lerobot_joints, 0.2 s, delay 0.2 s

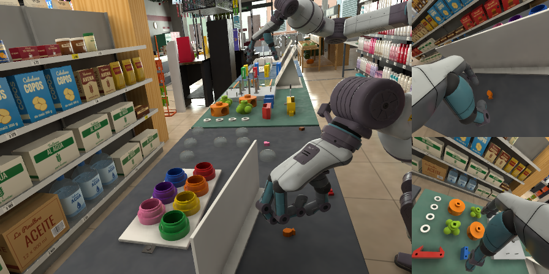R joints 104 22 -67 102 47 -98 67, 763 58 272, 0 0 -100, 100 0 0, 119, tips 21 -14 152, 30 130 154, 6 130 155. L joints 4 38 64 100 36 -83 7, 320 894 48, 0 0 -100, -64 -77 0, 27, tips 24 -25 133, 25 -91 135, 9 -55 93. Torso joints 465. Base. Camera 179 1320 402, 58 -73 -35, -80 -58 -12
{"right_j1.pos": 103.7, "right_j2.pos": 21.9, "right_j3.pos": -67.2, "right_j4.pos": 101.6, "right_j5.pos": 47.1, "right_j6.pos": -98.2, "right_j7.pos": 67.3, "right_grip.pos": 100, "right_thumb_x.pos": 21.3, "right_thumb_y.pos": -13.6, "right_thumb_z.pos": 151.9, "right_index_x.pos": 29.9, "right_index_y.pos": 129.6, "right_index_z.pos": 153.6, "right_middle_x.pos": 5.7, "right_middle_y.pos": 130.2, "right_middle_z.pos": 154.5, "left_j1.pos": 3.9, "left_j2.pos": 37.9, "left_j3.pos": 64.3, "left_j4.pos": 100.0, "left_j5.pos": 36.3, "left_j6.pos": -82.6, "left_j7.pos": 6.5, "left_grip.pos": 23, "left_thumb_x.pos": 24.2, "left_thumb_y.pos": -25.1, "left_thumb_z.pos": 133.2, "left_index_x.pos": 24.7, "left_index_y.pos": -90.8, "left_index_z.pos": 135.2, "left_middle_x.pos": 8.8, "left_middle_y.pos": -54.5, "left_middle_z.pos": 92.8, "t1.pos": 465.1, "forward.pos": 0.0, "left.pos": 0.0, "turn_left.pos": 0.0}

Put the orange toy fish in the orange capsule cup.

{"right_j1.pos": 103.7, "right_j2.pos": 21.9, "right_j3.pos": -67.2, "right_j4.pos": 101.6, "right_j5.pos": 47.1, "right_j6.pos": -98.2, "right_j7.pos": 67.3, "right_grip.pos": 100, "right_thumb_x.pos": 21.2, "right_thumb_y.pos": -13.5, "right_thumb_z.pos": 151.9, "right_index_x.pos": 30.0, "right_index_y.pos": 129.5, "right_index_z.pos": 153.6, "right_middle_x.pos": 5.7, "right_middle_y.pos": 130.2, "right_middle_z.pos": 154.5, "left_j1.pos": 3.9, "left_j2.pos": 37.4, "left_j3.pos": 64.0, "left_j4.pos": 99.6, "left_j5.pos": 36.0, "left_j6.pos": -81.6, "left_j7.pos": 6.3, "left_grip.pos": 23, "left_thumb_x.pos": 24.1, "left_thumb_y.pos": -25.1, "left_thumb_z.pos": 133.1, "left_index_x.pos": 25.2, "left_index_y.pos": -90.5, "left_index_z.pos": 135.0, "left_middle_x.pos": 8.8, "left_middle_y.pos": -54.5, "left_middle_z.pos": 92.9, "t1.pos": 465.1, "forward.pos": 0.0, "left.pos": 0.0, "turn_left.pos": 0.0}
